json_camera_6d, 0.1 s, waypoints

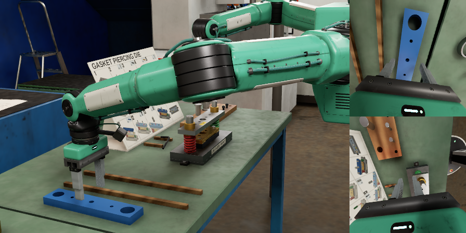R 111 -97 1640, 3 96 27, 90 9 -42, 26. L -204 173 1123, 4 96 27, -47 26 -84, 70. Base. Camera 513, -3 -96 -26
{"right": {"position": [0.111, -0.097, 1.640], "rotation": [0.430, -0.253, 0.867, 0.903, 0.089, -0.421], "gripper": 0.026}, "left": {"position": [-0.204, 0.173, 1.123], "rotation": [0.882, 0.098, -0.461, -0.470, 0.259, -0.844], "gripper": 0.070}, "base": [0.000, 0.000, 0.000]}

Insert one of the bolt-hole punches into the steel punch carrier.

{"right": {"position": [0.121, -0.090, 1.712], "rotation": [0.428, -0.258, 0.866, 0.903, 0.092, -0.419], "gripper": 0.026}, "left": {"position": [-0.204, 0.172, 1.123], "rotation": [0.882, 0.102, -0.459, -0.470, 0.254, -0.846], "gripper": 0.070}, "base": [-0.001, 0.000, 0.000]}
